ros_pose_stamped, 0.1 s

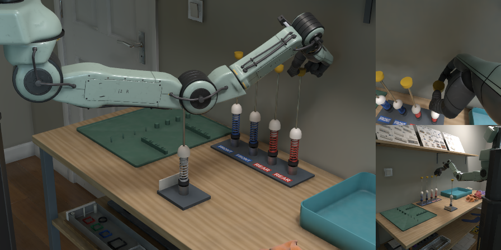R 797 343 352, -28 42 -86, 83 55 0, 11, tips 23 35 129, 23 76 130, 8 54 76, -13 51 68. Base. Camera 432 -1399 947, 1 92 -40, 100 -1 1
pose: {position: {x: 0.7972, y: 0.3433, z: 0.3525}, orientation: {x: -0.456, y: -0.850, z: -0.126, w: 0.229}}
gripper: {position: 0.0115}
thumb: {thumb_x: 0.0231, thumb_y: 0.0345, thumb_z: 0.1288}
index: {index_x: 0.0235, index_y: 0.0762, index_z: 0.1301}
middle: {middle_x: 0.0082, middle_y: 0.0539, middle_z: 0.0756}
ring: {ring_x: -0.0134, ring_y: 0.0513, ring_z: 0.0678}
base: {forward: 0.0000, left: 0.0000, turn_left: 0.000}

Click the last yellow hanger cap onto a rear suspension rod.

pose: {position: {x: 0.7974, y: 0.3435, z: 0.3439}, orientation: {x: -0.456, y: -0.850, z: -0.126, w: 0.230}}
gripper: {position: 0.0000}
thumb: {thumb_x: 0.0242, thumb_y: 0.0509, thumb_z: 0.1220}
index: {index_x: 0.0267, index_y: 0.0582, index_z: 0.1217}
middle: {middle_x: 0.0082, middle_y: 0.0535, middle_z: 0.0759}
ring: {ring_x: -0.0133, ring_y: 0.0505, ring_z: 0.0683}
base: {forward: 0.0000, left: 0.0000, turn_left: 0.001}
